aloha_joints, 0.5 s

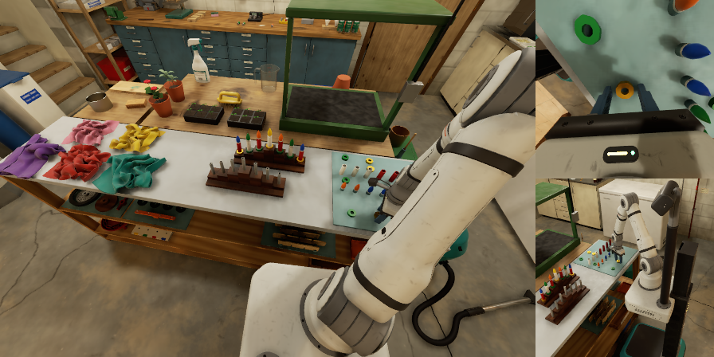R joints 33 31 126 0 22 -100, 408 -227 22, 0 0 -100, 92 -40 0, 46. Torso joints 562. Base. Camera -2 159 707, 62 7 -79, 11 -99 0
[0.579, 0.548, 2.207, 0.008, 0.385, -1.750, 0.42, 0.562, 0.000, 0.000, 0.000]

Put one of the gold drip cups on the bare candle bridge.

[0.579, 0.549, 2.206, 0.008, 0.385, -1.749, 0.00, 0.562, 0.000, 0.000, 0.000]
